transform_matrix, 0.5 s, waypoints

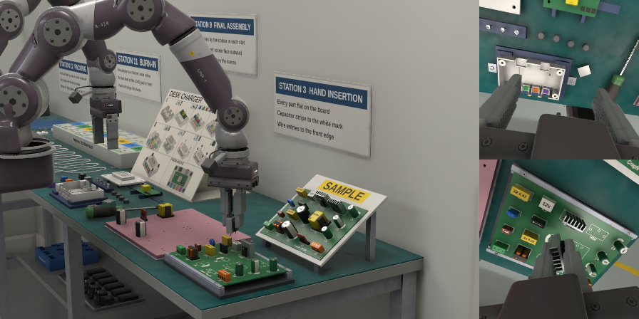R 434 -383 93, 0 1 -100, 63 -78 -1, 16. L 418 290 155, 0 0 -100, 0 -100 0, 94. Base. Camera -356 -1762 555, 49 84 -21, 86 -51 -1
right matrix: 0.778 0.628 -0.004 0.434 0.628 -0.778 0.011 -0.383 0.004 -0.011 -1.000 0.093; gripper: 0.016
left matrix: 1.000 0.000 -0.001 0.418 0.000 -1.000 0.000 0.290 -0.001 0.000 -1.000 0.155; gripper: 0.094
base: 0.000 0.000 0.000

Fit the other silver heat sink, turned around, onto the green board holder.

right matrix: 0.083 0.997 -0.001 0.459 0.997 -0.083 -0.003 -0.447 -0.003 -0.001 -1.000 0.062; gripper: 0.010
left matrix: 1.000 0.000 -0.002 0.418 0.000 -1.000 0.000 0.290 -0.002 0.000 -1.000 0.155
